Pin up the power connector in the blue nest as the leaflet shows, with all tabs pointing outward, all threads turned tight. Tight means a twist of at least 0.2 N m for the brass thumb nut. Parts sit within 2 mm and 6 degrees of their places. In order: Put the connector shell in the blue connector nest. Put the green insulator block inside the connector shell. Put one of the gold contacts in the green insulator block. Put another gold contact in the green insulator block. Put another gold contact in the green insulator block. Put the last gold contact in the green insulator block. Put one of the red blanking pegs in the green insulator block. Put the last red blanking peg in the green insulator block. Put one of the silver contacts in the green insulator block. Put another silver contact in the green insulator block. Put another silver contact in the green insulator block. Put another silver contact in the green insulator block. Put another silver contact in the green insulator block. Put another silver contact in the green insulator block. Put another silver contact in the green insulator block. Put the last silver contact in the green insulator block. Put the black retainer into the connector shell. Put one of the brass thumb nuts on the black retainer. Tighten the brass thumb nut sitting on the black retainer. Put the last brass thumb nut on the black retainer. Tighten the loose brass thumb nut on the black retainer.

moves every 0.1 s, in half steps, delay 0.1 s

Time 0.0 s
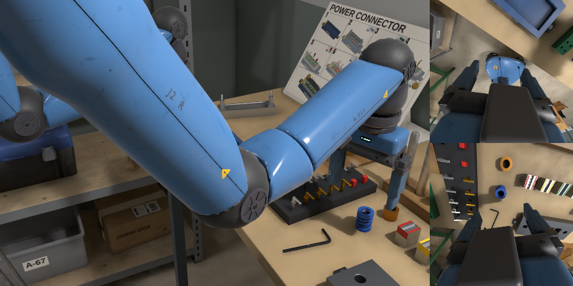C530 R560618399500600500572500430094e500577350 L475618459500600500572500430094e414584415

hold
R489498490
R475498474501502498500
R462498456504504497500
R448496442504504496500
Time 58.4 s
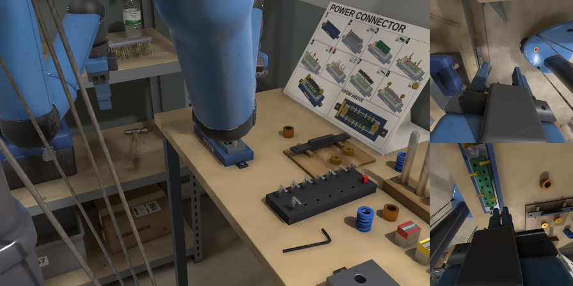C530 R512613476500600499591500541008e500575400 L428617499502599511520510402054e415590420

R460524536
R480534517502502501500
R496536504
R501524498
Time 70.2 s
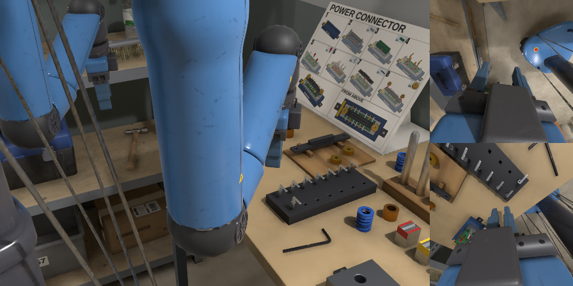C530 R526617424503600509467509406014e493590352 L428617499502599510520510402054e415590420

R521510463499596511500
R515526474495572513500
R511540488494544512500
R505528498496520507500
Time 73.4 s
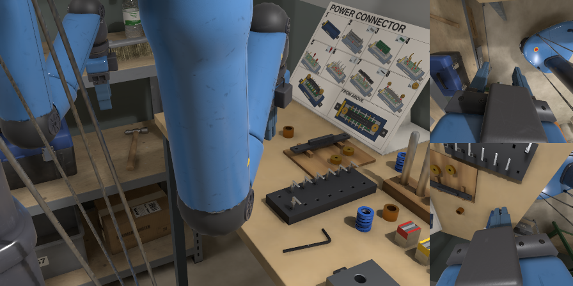C530 R522609440506598516446517417004e497589363 L428617499502599511520510402054e415590420

R470498595490444497500
R469498596487444498500
R471500597484444501500
R471500597484444501500
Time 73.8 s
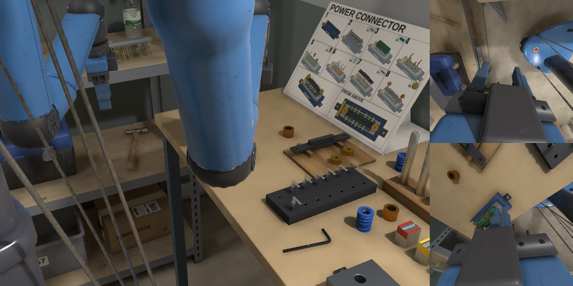C530 R515609461502599510486510401004e499584384 L428617499502599511520510403054e415590420

R471498597488444501500
R473500589493446501500
R477512567497458501500
R485526544500472500500
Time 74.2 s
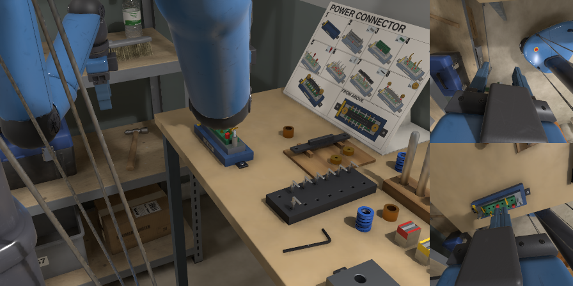C530 R508609482500600500529500404004e499572405 L428617499502599511520510402054e415590420

R494534521502486501500
R501536507
R502524501
hold
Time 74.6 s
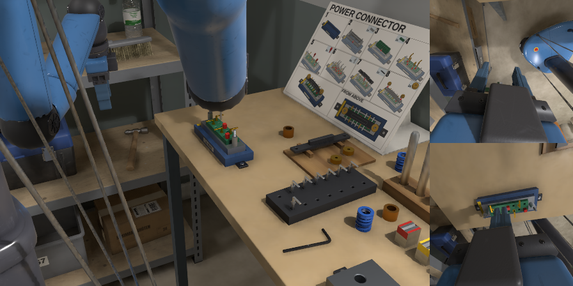C530 R506616488500600500541500409004e499568410 L428617499502599511520510402054e415590420

R500502500
hold
hold
R501506498498500499500
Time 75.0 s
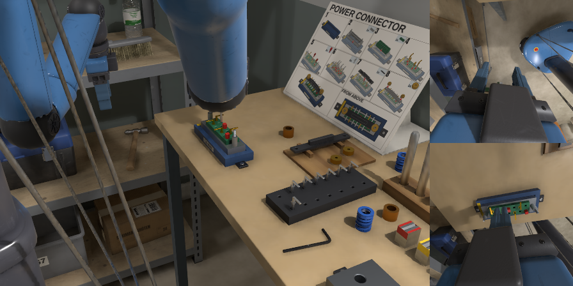C530 R506617488500600500541500409004e499569409 L428617499502599511520510402054e415590420

R504512497
R503514499
R500516500
R500522500
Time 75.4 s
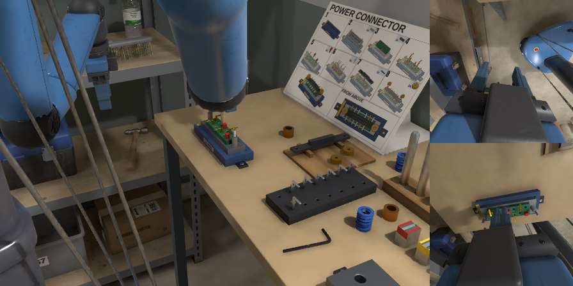C530 R506619488500600499541499409004e499569409 L428617499502599511520510402054e415590420

R500526500
R500528500
R501526498
R501516498
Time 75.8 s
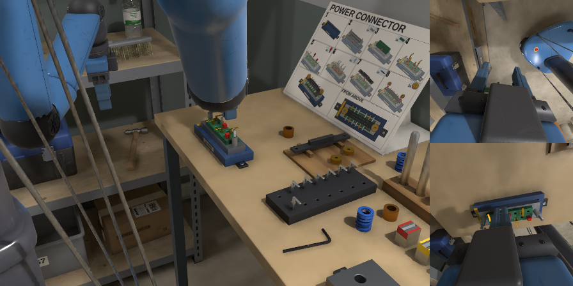C530 R506625488500600499541499409004e499569409 L428617499502599511520510402054e415590420

hold
hold
R498502499498500499510
R498502499498500499504
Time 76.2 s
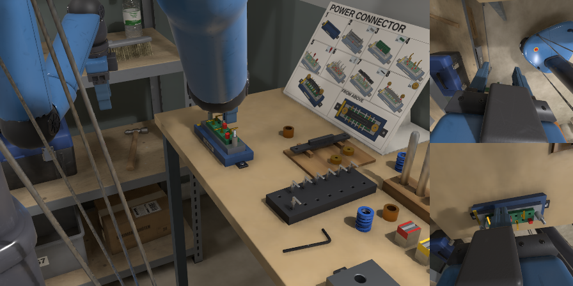C530 R506627488500600499541499409004e499569409 L428617499502599511520510402054e415590420

R498492499
R500474500
R505458489502508501500
R513454471502520501500
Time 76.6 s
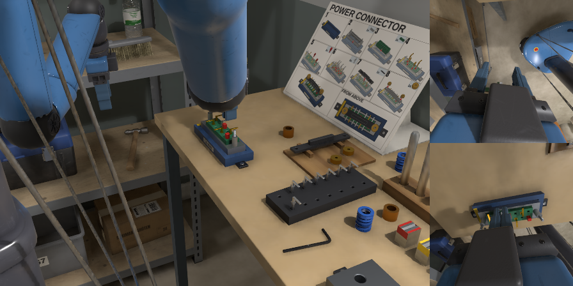C530 R506623488500600499540499408005e498569409 L428617499502599510520510402054e415590420

R524466445502534501509
R535482421500550500500
R541496406500558500500
R543500403500562500500
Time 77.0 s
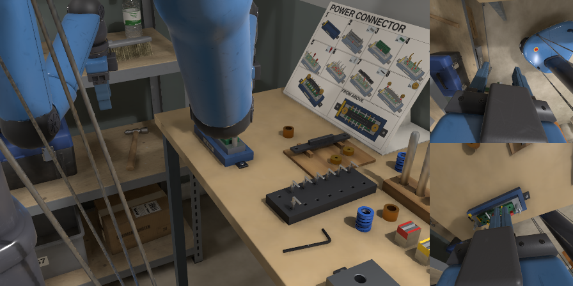C530 R513617475500600500511500401007e500576400 L428617499502599510520510402054e415590420

R541502402500562500500
R540502404503562499500
R540500404507562499500
R541500402507564499500
